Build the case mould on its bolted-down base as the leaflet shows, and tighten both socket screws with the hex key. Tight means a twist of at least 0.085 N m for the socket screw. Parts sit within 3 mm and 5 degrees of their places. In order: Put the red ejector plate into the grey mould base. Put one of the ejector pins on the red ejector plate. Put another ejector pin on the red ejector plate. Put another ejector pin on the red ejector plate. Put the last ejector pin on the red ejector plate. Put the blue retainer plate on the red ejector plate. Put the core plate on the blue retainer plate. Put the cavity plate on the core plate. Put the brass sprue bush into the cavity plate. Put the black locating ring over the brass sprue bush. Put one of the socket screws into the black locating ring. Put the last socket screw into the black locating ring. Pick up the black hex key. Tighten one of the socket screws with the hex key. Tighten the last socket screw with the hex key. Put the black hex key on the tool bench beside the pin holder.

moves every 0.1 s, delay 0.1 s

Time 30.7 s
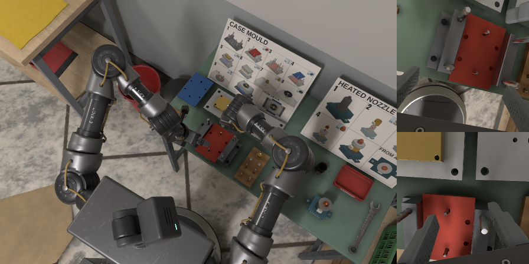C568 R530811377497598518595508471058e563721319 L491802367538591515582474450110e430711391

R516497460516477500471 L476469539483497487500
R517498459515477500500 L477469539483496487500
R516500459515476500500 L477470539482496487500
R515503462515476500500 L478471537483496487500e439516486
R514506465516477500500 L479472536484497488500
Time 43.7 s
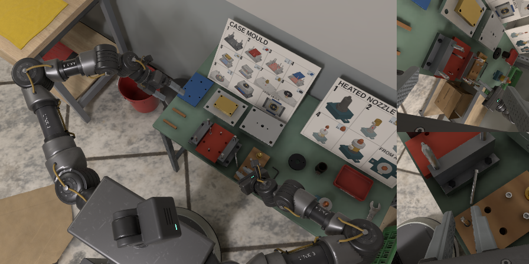C568 R537821336465577554584500554023e609744264 L472778398568571481568429481110e365726389

hold
R500500500
hold
hold
hold
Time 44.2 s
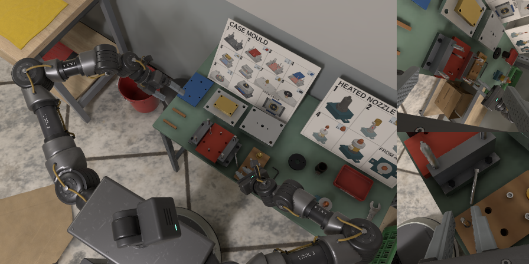C568 R537822336465577554584500554023e609744264 L472778398568571481568429481110e365726389

R500500500500500500478
hold
hold
hold
hold
hold
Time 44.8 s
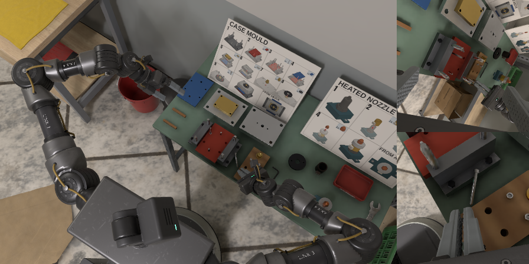C568 R537822336466577554584500554005e609745264 L472778398568571481568429481110e365726389

R500496499
R500490499
R499479501e499480503
R498467505
R494463515
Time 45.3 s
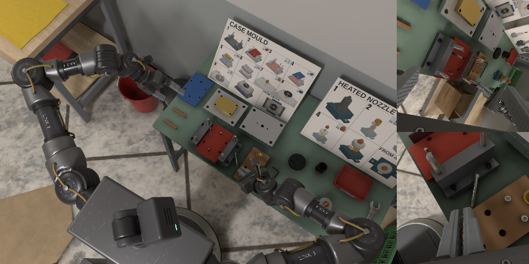C568 R536816336466576554584500554004e609741264 L473778398568571481568429481110e365726389

R487468531
R481479545
R478490552e475487551
R478498554e472492550
R478502553e471498547
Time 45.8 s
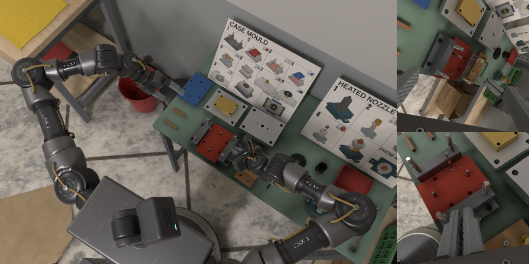C568 R529805356465577554584500554005e601728281 L472778398568571481568429481110e365725389

R483510541e477510537
R491522523
R498526508
R501521501
R501512499
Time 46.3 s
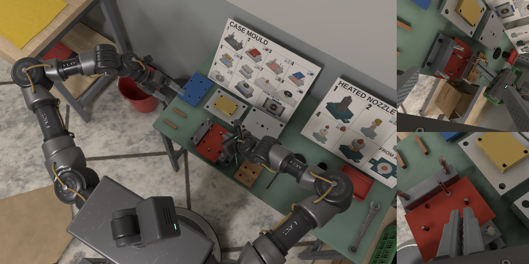C568 R523812370466577554584500554005e592734297 L472778398568571481568429481110e365725389

hold
R500501500
hold
hold
hold
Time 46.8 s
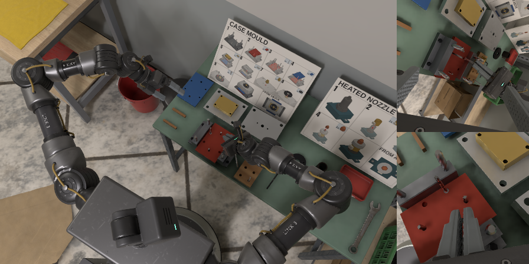C568 R523815370466577554584500554005e592736297 L472778398568571481568429481110e365725389

R500502499
R500504499
R500505499
R500504500
R500503500
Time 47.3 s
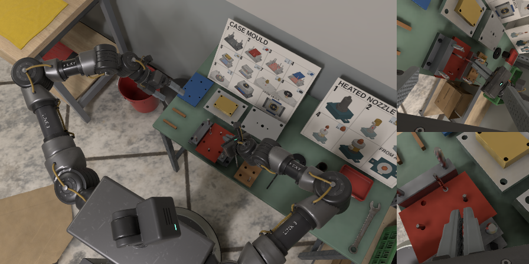C568 R523817370466577554584500554005e592737297 L472778398568571481568429481110e365725389

hold
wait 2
R500501499
R500502499500500500511
R500502500
R500501500
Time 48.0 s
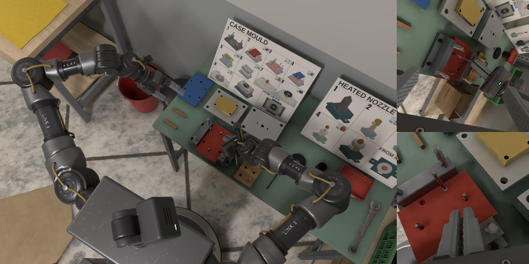C568 R523818370466577554584500554005e592738297 L472778398568571481568429481110e365725389

hold
R500499499
R502494498
R504488495
R510486484
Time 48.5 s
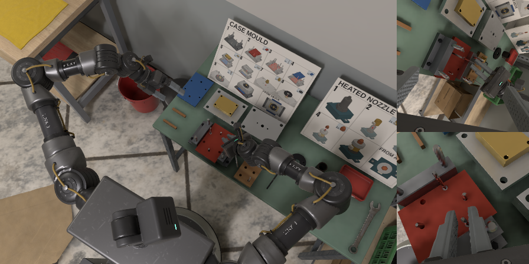C568 R523816369466577554584500554016e592738297 L472778398568571481568429481110e365725389

R516488471500500500507
R523493459e523492462
R526499452
R527503450
R528504450
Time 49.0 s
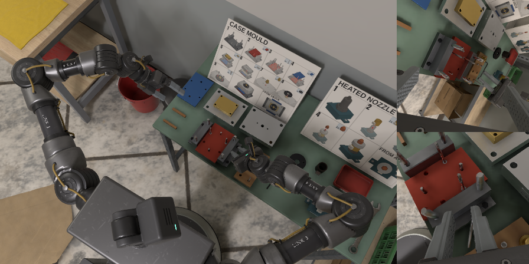C568 R533813351466576555585500553023e602734281 L472778398568571481568429481110e365725389

R527503451
R526504453e515505441
R517513467
R508521484
R502521497
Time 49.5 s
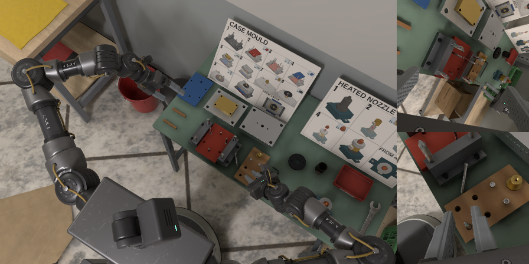C568 R545817329466576555584500554023e611738253 L472778398568571481568429481110e365726389

R499515502
R498507502
R499502501
hold
hold
